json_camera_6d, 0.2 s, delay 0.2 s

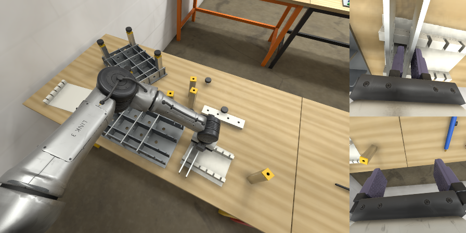R 539 150 369, 0 50 87, 92 34 -19, 94. L 122 130 682, 1 49 87, 87 43 -25, 18. Base. Head 23 60. Camera 705, 0 -50 -87
{"right": {"position": [0.539, 0.150, 0.369], "rotation": [0.389, -0.800, 0.457, 0.921, 0.337, -0.194], "gripper": 0.094}, "left": {"position": [0.122, 0.130, 0.682], "rotation": [0.497, -0.757, 0.425, 0.868, 0.430, -0.248], "gripper": 0.018}, "base": [0.000, 0.000, 0.000], "head": [0.401, 1.051]}

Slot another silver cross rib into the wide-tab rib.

{"right": {"position": [0.539, 0.150, 0.369], "rotation": [0.389, -0.800, 0.457, 0.921, 0.337, -0.194], "gripper": 0.094}, "left": {"position": [0.122, 0.130, 0.682], "rotation": [0.496, -0.757, 0.425, 0.868, 0.430, -0.248], "gripper": 0.000}, "base": [0.000, 0.000, 0.000], "head": [0.401, 1.051]}
